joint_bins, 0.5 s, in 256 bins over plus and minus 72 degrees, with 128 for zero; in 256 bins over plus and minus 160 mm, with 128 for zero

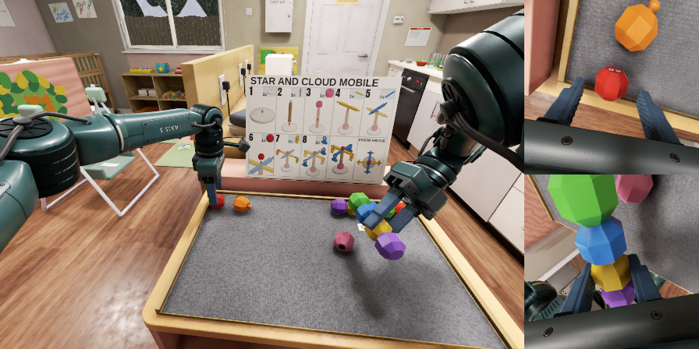R joints 123 -15 146 81 60 103 -55, 451 -174 124, -40 62 -67, 11 -70 -71, 40. L joints 100 21 -109 54 -73 83 -55, 611 191 62, 0 0 -100, -100 -10 0, 64. Torso joints 285. Base. Camera 119 10 435, 85 9 -53, 11 -99 0

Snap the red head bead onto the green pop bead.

128 128 128 128 128 128 128 61 126 128 128 128 127 126 129 148 128 128 128 128
